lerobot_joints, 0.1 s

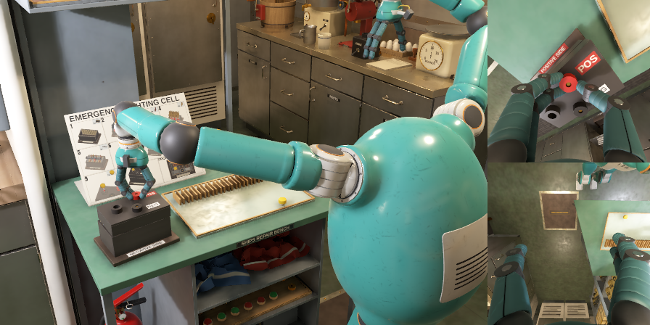R joints 155 80 -103 92 135 -115 -44, 329 -269 457, 0 0 -100, 0 100 0, 126, tips 0 -75 146, 12 74 147, -12 74 147. L joints 101 87 -99 73 -71 84 -132, 476 524 140, -1 1 -100, -71 -70 0, 16, tips 0 19 145, 12 -16 147, -12 -12 146. Torso joints 481. Base. Camera -717 938 843, 75 -49 -45, -55 -83 -1
{"right_j1.pos": 155.4, "right_j2.pos": 79.6, "right_j3.pos": -102.9, "right_j4.pos": 91.7, "right_j5.pos": 135.0, "right_j6.pos": -114.9, "right_j7.pos": -43.5, "right_grip.pos": 100, "right_thumb_x.pos": 0.0, "right_thumb_y.pos": -74.9, "right_thumb_z.pos": 145.6, "right_index_x.pos": 11.5, "right_index_y.pos": 73.6, "right_index_z.pos": 146.7, "right_middle_x.pos": -11.5, "right_middle_y.pos": 73.6, "right_middle_z.pos": 146.7, "left_j1.pos": 100.9, "left_j2.pos": 87.4, "left_j3.pos": -98.7, "left_j4.pos": 73.3, "left_j5.pos": -70.9, "left_j6.pos": 83.8, "left_j7.pos": -131.6, "left_grip.pos": 12, "left_thumb_x.pos": 0.0, "left_thumb_y.pos": 19.0, "left_thumb_z.pos": 144.6, "left_index_x.pos": 11.5, "left_index_y.pos": -16.0, "left_index_z.pos": 146.8, "left_middle_x.pos": -11.5, "left_middle_y.pos": -11.6, "left_middle_z.pos": 146.2, "t1.pos": 480.9, "forward.pos": 0.0, "left.pos": 0.0, "turn_left.pos": 0.0}

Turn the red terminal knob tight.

{"right_j1.pos": 155.1, "right_j2.pos": 79.9, "right_j3.pos": -103.0, "right_j4.pos": 91.8, "right_j5.pos": 134.9, "right_j6.pos": -114.8, "right_j7.pos": -43.8, "right_grip.pos": 100, "right_thumb_x.pos": 0.0, "right_thumb_y.pos": -74.9, "right_thumb_z.pos": 145.6, "right_index_x.pos": 11.5, "right_index_y.pos": 73.6, "right_index_z.pos": 146.8, "right_middle_x.pos": -11.5, "right_middle_y.pos": 73.6, "right_middle_z.pos": 146.8, "left_j1.pos": 101.3, "left_j2.pos": 87.1, "left_j3.pos": -98.2, "left_j4.pos": 73.0, "left_j5.pos": -70.4, "left_j6.pos": 84.6, "left_j7.pos": -133.3, "left_grip.pos": 1, "left_thumb_x.pos": 0.0, "left_thumb_y.pos": -3.6, "left_thumb_z.pos": 134.1, "left_index_x.pos": 11.5, "left_index_y.pos": 8.7, "left_index_z.pos": 135.2, "left_middle_x.pos": -11.5, "left_middle_y.pos": 6.5, "left_middle_z.pos": 137.7, "t1.pos": 481.7, "forward.pos": 0.0, "left.pos": 0.0, "turn_left.pos": 0.0}
